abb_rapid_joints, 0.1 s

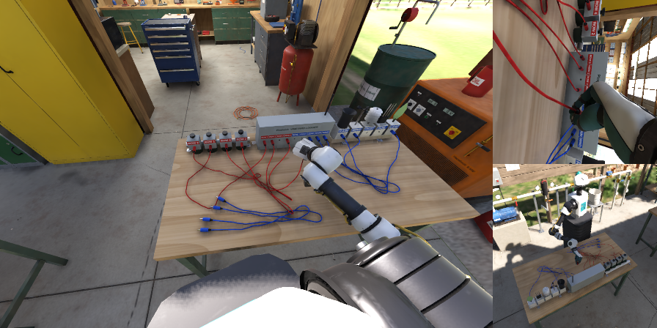R joints -8 45 110 11 -48 -19, 470 -484 87, 35 -64 -68, 88 48 -1, 0, tips 11 42 123, 17 50 124, 7 45 62, -10 43 56, -22 41 51. Torso joints 395. Base. Head -22 48. Camera 69 -35 635, 61 -25 -75, -37 -93 0
MoveAbsJ [-8.0,45.2,109.8,10.8,-47.8,-19.3], vmax, fine, tool0;
g_MoveTo 0.0;
Set_thumb [11.3,41.9,122.8];
Set_index [17.4,50.3,124.1];
Set_middle [6.6,45.0,62.4];
Set_ring [-10.5,42.8,56.2];
Set_little [-21.9,41.4,51.3];
Set_torso [394.9];
Set_base [0.0,0.0,0.0];
Set_head [-21.9,48.0];

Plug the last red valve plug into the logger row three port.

MoveAbsJ [-7.7,49.3,107.0,30.7,-38.1,-38.8], vmax, fine, tool0;
Set_thumb [16.5,54.4,118.6];
Set_index [18.7,38.4,118.7];
Set_middle [6.6,45.0,63.2];
Set_ring [-10.7,43.0,55.8];
Set_little [-21.5,41.4,51.3];
Set_base [-0.1,0.0,0.0];
